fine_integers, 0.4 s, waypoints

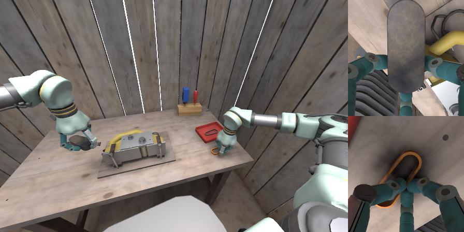R 394 -434 15, 0 1 -100, -99 -12 0, 1, tips 0 -8 146, 7 6 146, -7 6 146. L 525 181 195, 0 1 -100, 99 -17 -1, 42, tips 0 30 146, 26 -15 145, -25 -14 145. Base. Head -21 36. Camera 107 -33 561, 75 -29 -59, -36 -93 0
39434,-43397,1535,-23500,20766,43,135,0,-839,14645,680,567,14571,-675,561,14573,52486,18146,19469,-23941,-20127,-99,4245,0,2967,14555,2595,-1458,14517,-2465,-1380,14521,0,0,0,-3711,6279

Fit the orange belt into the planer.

40230,-41554,8122,-23500,20767,43,0,0,162,14123,-124,-49,14028,139,-119,14005,52484,18168,19486,-24046,-20251,-38,2805,100,35,13056,-811,1138,11916,341,223,13012,20,-52,7,-3711,6279
